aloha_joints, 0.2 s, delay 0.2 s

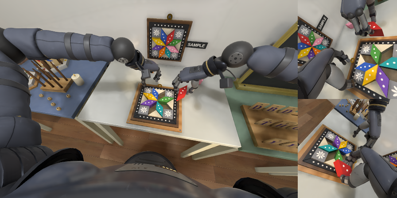R joints 104 52 -103 117 108 -49 -20, 441 -100 115, 0 0 -100, 18 98 0, 30, tips 15 23 124, 24 67 125, 6 68 125, -10 43 56, -22 42 51. L joints 103 41 -102 119 72 -53 39, 484 55 111, 4 4 -100, -68 73 0, 52, tips 15 -13 124, 24 -81 126, 7 -80 125, -10 -41 64, -22 -39 58. Torso joints 591. Base. Camera 120 10 491, 56 8 -82, 14 -99 0
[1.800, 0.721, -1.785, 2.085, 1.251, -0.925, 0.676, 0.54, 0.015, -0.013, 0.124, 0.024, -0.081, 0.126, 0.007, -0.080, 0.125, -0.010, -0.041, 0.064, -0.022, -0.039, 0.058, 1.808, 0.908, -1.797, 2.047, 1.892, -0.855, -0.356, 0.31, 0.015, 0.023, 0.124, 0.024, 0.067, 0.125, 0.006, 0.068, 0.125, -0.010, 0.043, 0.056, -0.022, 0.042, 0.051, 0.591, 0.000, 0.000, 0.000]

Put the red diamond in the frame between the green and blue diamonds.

[1.783, 0.639, -1.791, 1.742, 1.409, -0.850, 0.258, 0.55, 0.014, -0.013, 0.124, 0.024, -0.081, 0.126, 0.007, -0.080, 0.125, -0.010, -0.040, 0.066, -0.021, -0.039, 0.060, 1.769, 0.650, -1.789, 1.896, 1.885, -0.802, -0.337, 0.16, 0.016, 0.036, 0.121, 0.023, 0.059, 0.124, 0.006, 0.063, 0.124, -0.010, 0.044, 0.055, -0.021, 0.042, 0.051, 0.591, 0.000, 0.000, 0.000]
